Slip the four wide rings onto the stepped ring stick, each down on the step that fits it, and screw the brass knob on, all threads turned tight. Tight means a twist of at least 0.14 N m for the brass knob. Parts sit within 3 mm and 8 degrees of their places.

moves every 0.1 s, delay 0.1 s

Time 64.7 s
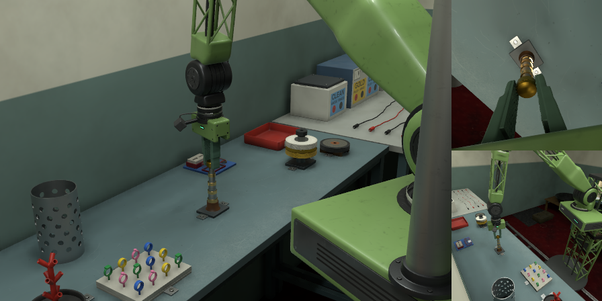C522 R490649582500600500452500588025e509475554

R500500500500541500500
R500500500500541500500
R500500500500541500500
R500500500500541500500
R500500500500541500500
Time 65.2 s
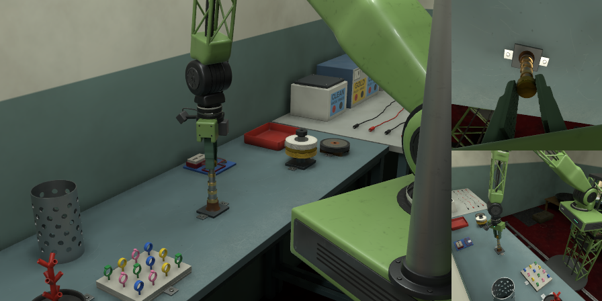C522 R490649582500600500527500596025e509475554

R500500500500541500500
R500500500500530500500
R500500500500513500500
R500500500500503500500
hold
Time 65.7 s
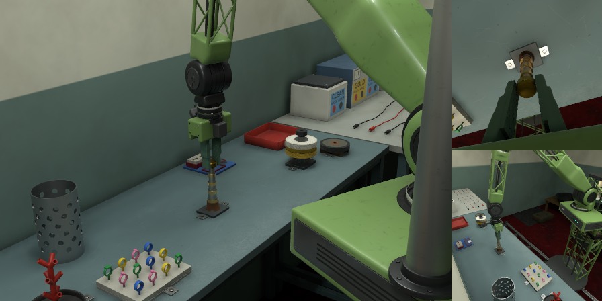C522 R490649582500600500570500572025e509475554

R500500500500500500510
R500500500500499500500
R500500500500497500500
R500500500500486500500
R500500500500471500500
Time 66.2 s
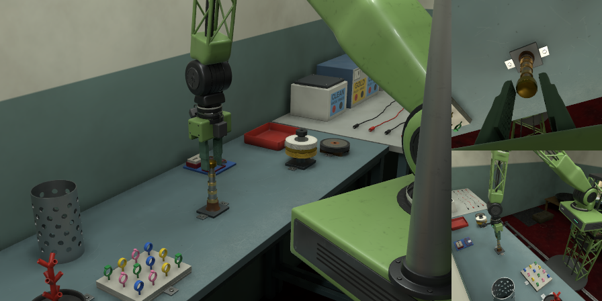C522 R490649582500600500567500575036e509475554

R500500500500462500500
R500500500500460500500
R500500500500460500500
R500500500500459500500
R500500500500459500500
